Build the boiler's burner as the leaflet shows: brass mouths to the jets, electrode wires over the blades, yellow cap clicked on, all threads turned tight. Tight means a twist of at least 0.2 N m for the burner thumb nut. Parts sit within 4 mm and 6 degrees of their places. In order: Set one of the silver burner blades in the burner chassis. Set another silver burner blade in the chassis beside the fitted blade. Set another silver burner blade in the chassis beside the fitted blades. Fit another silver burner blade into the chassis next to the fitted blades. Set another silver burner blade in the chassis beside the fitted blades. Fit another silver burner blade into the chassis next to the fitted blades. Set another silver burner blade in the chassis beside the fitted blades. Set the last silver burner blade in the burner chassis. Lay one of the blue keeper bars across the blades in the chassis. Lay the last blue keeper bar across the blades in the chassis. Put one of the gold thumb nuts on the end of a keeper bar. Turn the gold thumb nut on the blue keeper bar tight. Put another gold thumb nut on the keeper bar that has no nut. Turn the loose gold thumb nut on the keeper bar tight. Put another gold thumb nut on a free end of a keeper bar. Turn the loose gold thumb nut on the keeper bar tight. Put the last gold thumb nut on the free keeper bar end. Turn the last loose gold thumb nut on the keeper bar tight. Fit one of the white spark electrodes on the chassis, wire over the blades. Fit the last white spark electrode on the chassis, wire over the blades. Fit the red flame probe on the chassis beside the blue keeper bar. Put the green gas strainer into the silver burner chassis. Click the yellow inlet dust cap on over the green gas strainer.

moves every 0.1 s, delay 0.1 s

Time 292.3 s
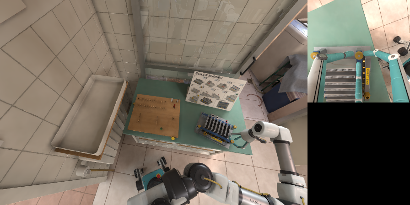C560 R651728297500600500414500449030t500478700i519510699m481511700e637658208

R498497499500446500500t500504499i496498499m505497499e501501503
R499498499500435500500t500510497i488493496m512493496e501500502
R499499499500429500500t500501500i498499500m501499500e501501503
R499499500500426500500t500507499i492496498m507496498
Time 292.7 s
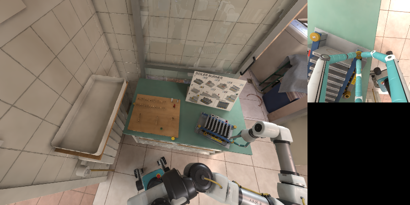C560 R651727297500600500451500413012t500487699i511506698m490505699e637658208

R499499500500426500500t500498502i502501502m497502502e501499503
R499498500500425500500t500502499i497498499m503498499e501500503
R499499500500426500500t500498501i503502502m497502502
R499499499500425500500i502501501m498501501e501500503
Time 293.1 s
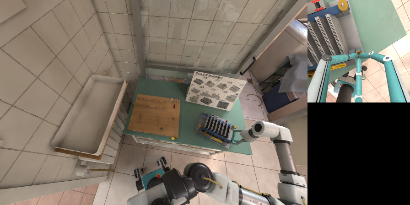C560 R651727297500600500536500407004t500490699i507504699m493504699e637658208

R499499499500425500500
R499499499500425501500e501502502
R499499499500426501500
R499499500500426500500e501502503
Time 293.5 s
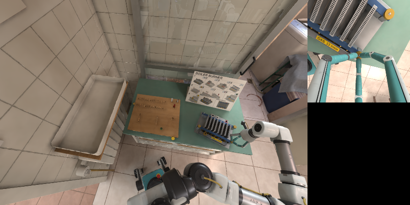C560 R651727297500600500595500469008t500490700i509505700m491505700e637657208

R500499500500426500500e501501503
R499498500500427500500
R499498499500433500500e501501503
R499499499500443500500
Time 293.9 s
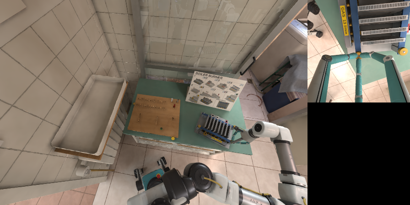C560 R651727297500600500584500554008t500490700i509505700m491505700e637657208

R499503499500463500500
R499506499500484500500
R499505500500509500500e501505503
R499502500500529500500e501505503
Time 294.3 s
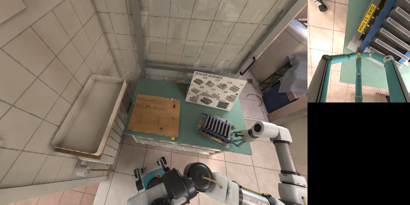C560 R651728297500600500547500588008t500490700i509505699m491505699e637656208

R499502500500549500500
R499502499500563500500m499500500e501504504
R499502499500571500500i500501500
R499502499500574500500e501506503
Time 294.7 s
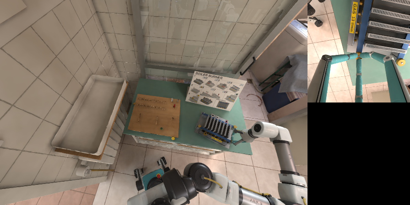C560 R651728297500600500582500558007t500490699i509504699m492505699e638657208

R499502499500575500500i500502501
R499502500500575500500e501506503
R499502499500575500500m498500501
R499502499500575500500i500502501e501506504
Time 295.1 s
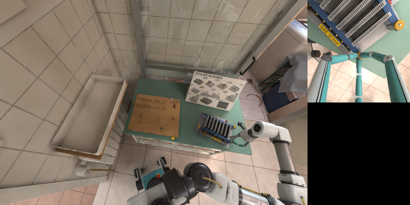C560 R651729297500600500597500475007t500490699i509505699m492505699e638658208

R499502499500575500500t500498501
R499502499500575500500e501506504
R499502499500575500500m498499501e500506502
R499502499500576500500
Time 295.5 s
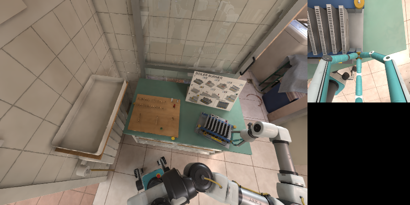C560 R651729297500600500543500410007t500490699i509504699m492506699e638659208

R499502499500576500500i500503501e501505504
R499502500500575500500e501506503
R499502500500575500500m497499501
R499502500500575500500t500498501e501506504
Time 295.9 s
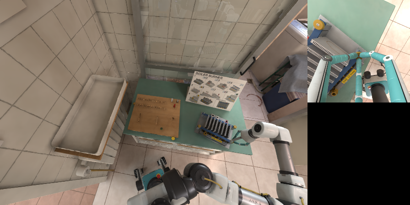C560 R651728297500600500448500415007t500490700i509505699m492505699e638660208

R498502500500575500500i500503501
R499503500500575500500e501507504
R499503499500575500500e500509502
R499503500500575500500t500498500
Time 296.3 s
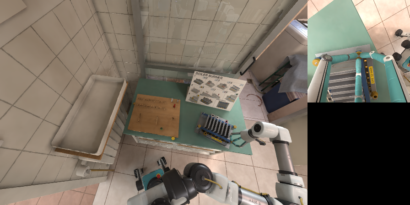C560 R651728297501600500403501475008t500490700i509505700m491504699e638661208

R499503500500575500500m498501501e500509501
R499503500500575500500
R499503499500575500500e500509501
R499503499500574500500i501501501m497502501
